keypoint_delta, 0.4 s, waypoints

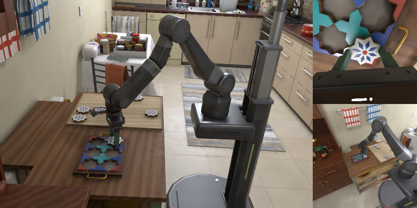R -152 745 1132, 0 100 0, -38 0 92, 68. Base. Camera 787, 2 44 90, 100 -5 0

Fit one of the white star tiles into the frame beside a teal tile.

R500505499496501510503500492 B500499500
